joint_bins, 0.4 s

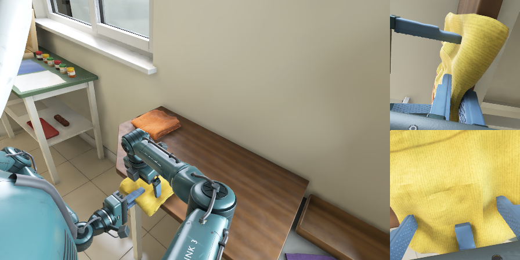R joints 78 -11 -96 69 71 -81 82, 444 140 22, 17 0 -99, 1 -100 0, 108. L joints 30 40 -94 114 -60 -85 15, 418 134 6, 100 0 -5, -5 1 -100, 11. Torso joints 355. Base. Camera 97 -248 614, 70 44 -56, 60 -79 12

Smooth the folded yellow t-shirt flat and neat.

128 128 128 128 128 128 128 249 128 128 128 128 128 128 128 19 128 128 128 128
